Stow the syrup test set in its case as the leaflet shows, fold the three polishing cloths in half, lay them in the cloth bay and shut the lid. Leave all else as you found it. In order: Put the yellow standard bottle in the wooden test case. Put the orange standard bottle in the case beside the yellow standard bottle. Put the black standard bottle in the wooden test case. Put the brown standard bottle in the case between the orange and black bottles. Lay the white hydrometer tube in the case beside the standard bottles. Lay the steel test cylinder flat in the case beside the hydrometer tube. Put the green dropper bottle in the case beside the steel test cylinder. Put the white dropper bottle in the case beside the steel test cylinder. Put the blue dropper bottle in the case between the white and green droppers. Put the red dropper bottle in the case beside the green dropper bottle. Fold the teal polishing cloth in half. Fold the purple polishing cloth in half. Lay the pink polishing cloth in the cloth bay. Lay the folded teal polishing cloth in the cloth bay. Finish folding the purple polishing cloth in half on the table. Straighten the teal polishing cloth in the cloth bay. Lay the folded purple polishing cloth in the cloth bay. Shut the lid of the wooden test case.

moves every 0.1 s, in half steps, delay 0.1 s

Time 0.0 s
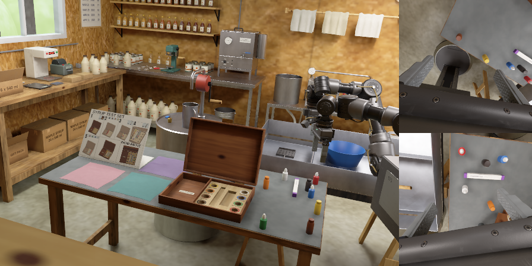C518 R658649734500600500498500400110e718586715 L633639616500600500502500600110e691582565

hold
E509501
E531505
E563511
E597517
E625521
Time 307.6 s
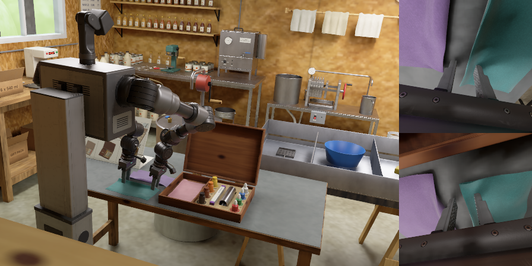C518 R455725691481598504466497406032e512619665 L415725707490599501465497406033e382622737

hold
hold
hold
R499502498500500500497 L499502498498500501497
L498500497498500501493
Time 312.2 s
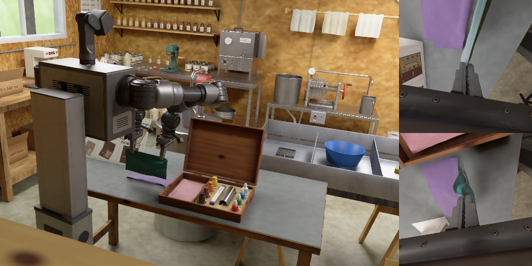C518 R463684696481598507462500407002e524589664 L423684712491599504463500407003e390585743

L503494505
R503498501
hold
hold
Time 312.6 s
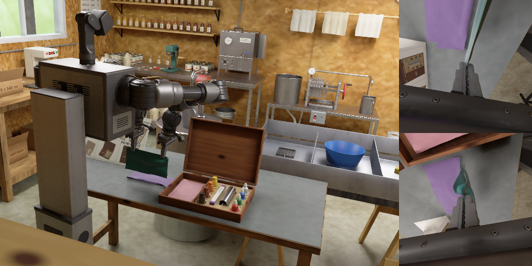C518 R464683696481598507462500407002e524588664 L424683713491600504463500407003e390584743

hold
hold
hold
hold
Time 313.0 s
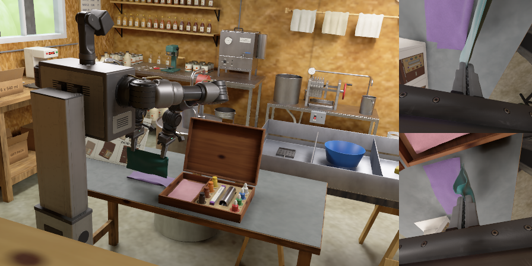C518 R464683696481598507462500407002e524588664 L424683713491600504463500407003e390584743

hold
hold
B500500497
B500500488
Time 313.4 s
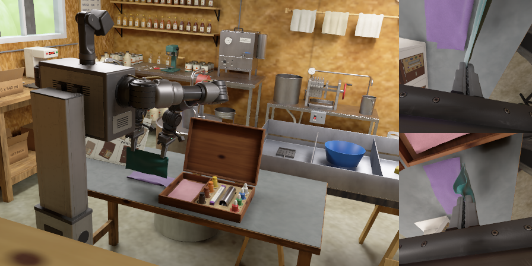C518 R464683696481598507462500407002e524588664 L424683713491600504463500407003e390584743

B500500475
L501500497 B500500462
R504500495 L502500496501502502500 B500500451
B500500442
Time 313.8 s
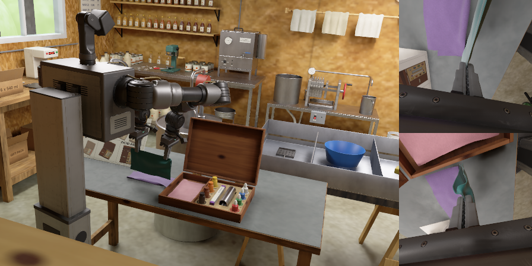C518 R468683692482598508456500410002e527588655 L430683711491600504457500410003e398584743

R504500495 L502500499 B500500434
B500500427
B500500423
B500500421
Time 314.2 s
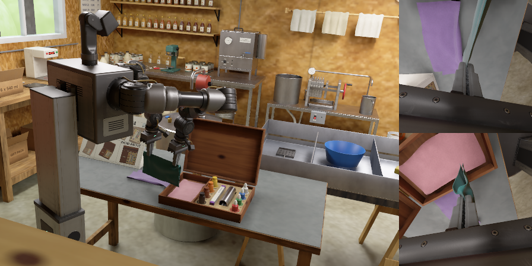C518 R483683672484598512438500421002e532588627 L449683699492599506438500422003e421584738

B500500420
B500500421
B500500426
B500500431
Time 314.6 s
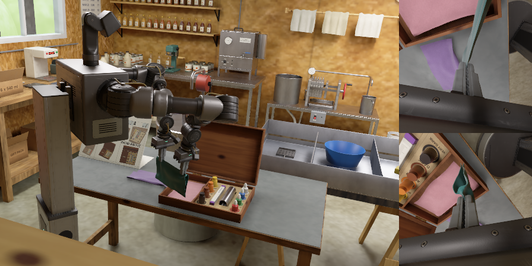C518 R492683648487598516422500438002e530588594 L465683682494599508422500438003e447584727

B500500439
B500500448
R499498502 B500500460
B500500471
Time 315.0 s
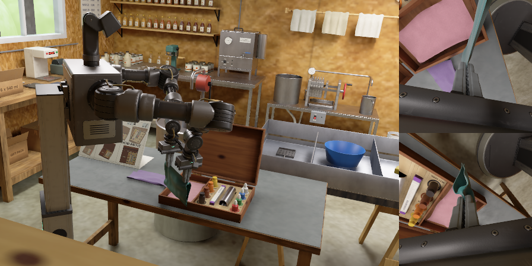C518 R495683631490598518413500450002e523588568 L474683669495599509413500451003e466584714

B500500484
R499500504 L498500506
hold
hold
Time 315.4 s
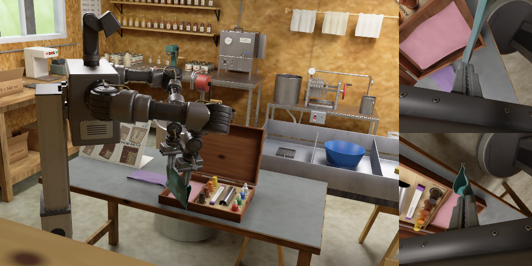C518 R496683625491598518410500455002e520587561 L477683664495599509410500456003e471584709

hold
R501500498
hold
hold
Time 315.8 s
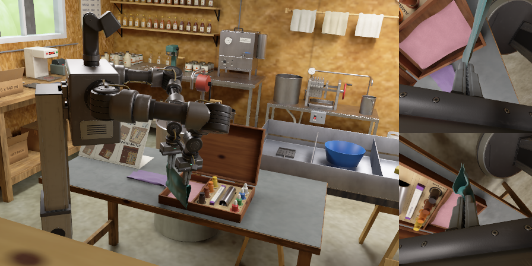C518 R496683625491598518411500455002e520588561 L477683664495599509410500456003e471584710

hold
R499500504500502500500 L503500505500502500500
R500500506500504500500 L506500508500504500500
R501500509500508500500 L514500515500508500500
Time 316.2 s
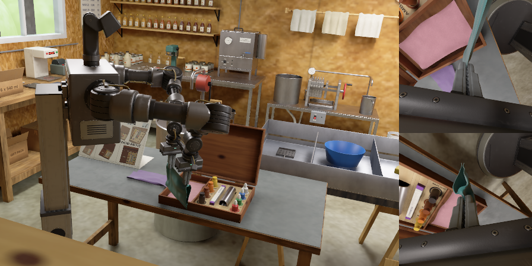C518 R496683626491598518410500456002e520588561 L477683665495599509410500456003e471584710

R502498513500512500500 L521500521500512500500
R502498520500518500500 L528498530500518500500
R504498526500522500500 L533498536500522500500
R505500531500526500500 L539498542500526500500
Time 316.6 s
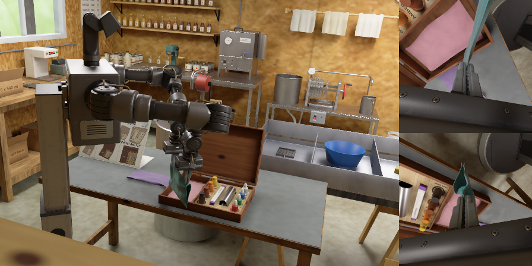C518 R496683628492598519407500463002e520588563 L481683668496599510407500463002e471583712

R504500535500528500500 L542500545500528500500
R503500537500530500500 L546500546501528498500
R503498537501530498500 L549498545503528499500
R504498539501530498500 L547498544502530501500
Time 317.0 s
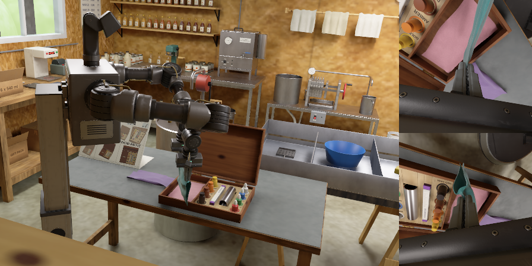C518 R497683636496598520401500484002e519589569 L490683678498599510401500483002e469581716

R504498539500530500500 L547498542500530500500e498482508
R504500541500528500500 L547500542500528500500
R504498541500528500500 L549498543501528498500
R503500543500530500500 L546500540501530498500
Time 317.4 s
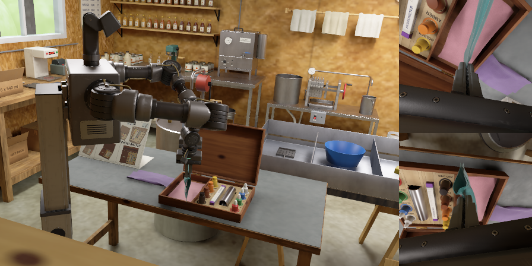C518 R498682643500598520400500501002e519590576 L499682685500599511400500501002e469578718

R503498543500530500500e492498546 L547498538501530498500
R502500540501528498500 L544500535500528500500
R503498539501524498500 L540498532500526500500
R502500532500520500500 L533498527500520500500
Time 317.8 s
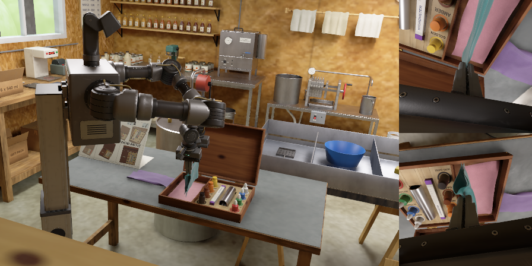C518 R499682651505598520402500521002e517591585 L508682693502599510402500521002e469577718

R502500526500516500500 L527498521501516498500
R501500517500512500500 L519500514503512499500
R501498511500508500500 L512500508503508499500
R501498504
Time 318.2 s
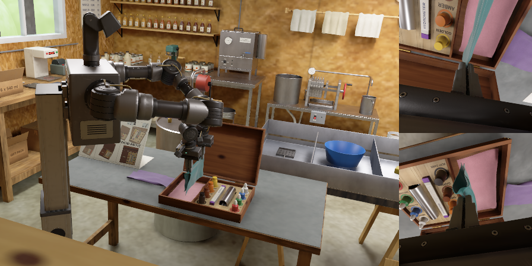C518 R499682657507598519405500533002e515592591 L514682698504599510406500533002e469577717

hold
hold
hold
hold
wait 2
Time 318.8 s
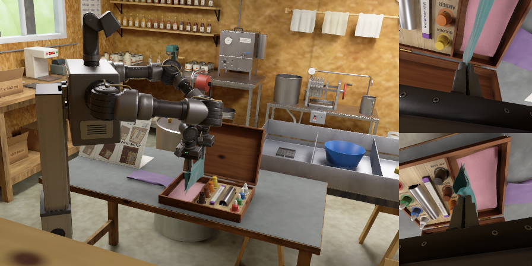C518 R499682658507598519406500534002e515592592 L514682698504599511406500534002e469577717

R501502498 L500502500
R503506499 L502506501
R503512499 L504512501
R505518497 L506518500
R507522498 L506522500
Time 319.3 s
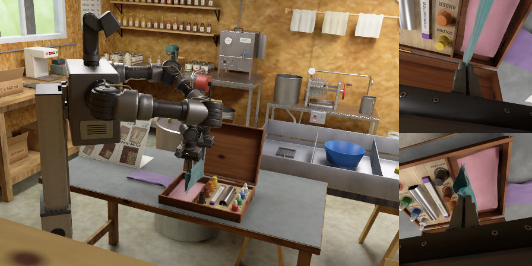C518 R500683657507598519406500534002e515592592 L515683698504599511406500534002e469578717

R509526497 L508524500
R509526499 L510526501e502532492
R508526496 L509526499e502536492
R509524497 L509526499e503536490
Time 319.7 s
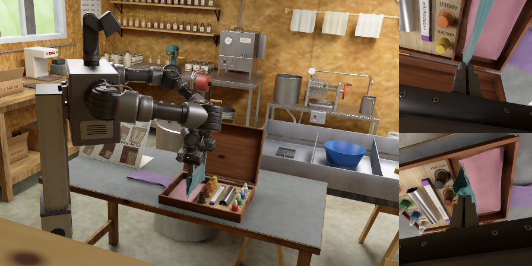C518 R502689657507598519406500534002e515596591 L517689698504599511406500534002e470583715

R509524497 L511524499e502526486
R512524495 L513524498e504528482
R513524493 L514522496
R508522494501500498500 L509520499501500498500
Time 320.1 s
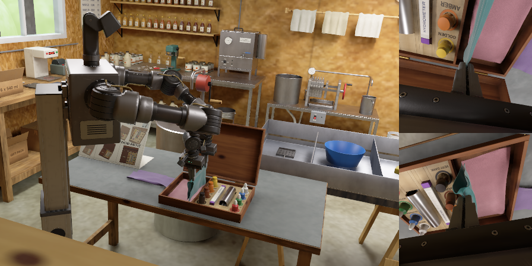C518 R504694657507598519406500534002e514599590 L519694697504599511406500534002e470589712

R503520499499500497500 L502520501501500496500
R493518502497500495500 L494520505500502494500
R486516504497500495500 L487518507500500494500
R481518507498500493500 L482518509498500493500
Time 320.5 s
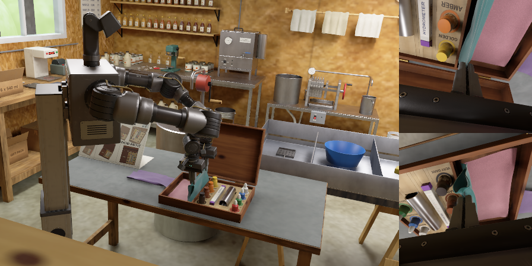C518 R504698656509598519406502534002e514602591 L519698697506599511406502535002e470593711

R479518506498500493500 L481518507498500493500
R479518506498500493500e490506526 L481518507498500493500
R482518505496500492500e487510527 L481518507498500493500
R481516507496500492500e487510529 L481516509496500492500e482518538
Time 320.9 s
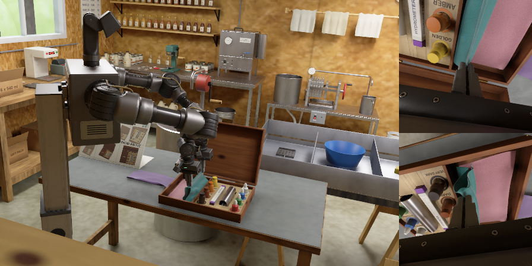C518 R500701658514597518406507534002e512604595 L515702698511599509406507534002e468594717

R479518506496502492500 L481516509496500492500e478522543
R479518506498500493500 L481518509496500492500
R479518506496500492500 L481518509498500493500
R482516505496500492500 L481516507498500493500
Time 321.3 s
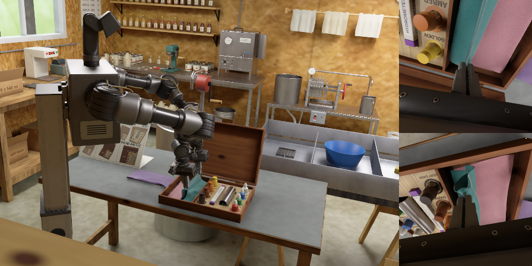C518 R497705659518597516407512534002e509607600 L512705700515599507407511534002e464598725

R482518505496500492500 L481518507499500491500
R480518504498500493500 L481518507499500491500
R479518506498500493500 L481518509498500493500
R481518507496500492500 L481516509496500492500
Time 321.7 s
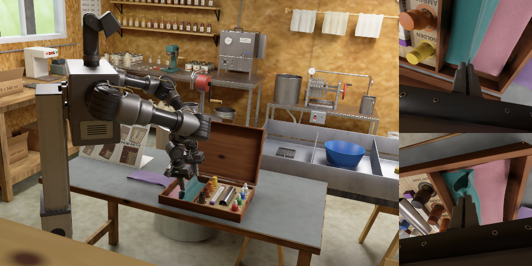C518 R493709660523596514408518534002e505610605 L508709701520598506408517534002e461600730

R481518507496500492500 L481518509496500492500
R479518506496500492500 L481518507497500491500
R479516506497502491500 L481516507497500491500
R479514506497502491500 L481514509497500491500
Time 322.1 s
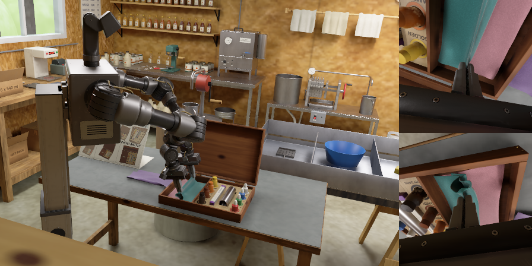C518 R489712662528595512409523533002e501614610 L504712703526597503409523533002e457603735

R479514506497500491500 L479516508499500491500
R479516506497500491500 L479516508499500491500e467526532
R479516506497500491500 L479514508497500491500e464528533
R479514506497500491500 L479514508497500491500e465524531
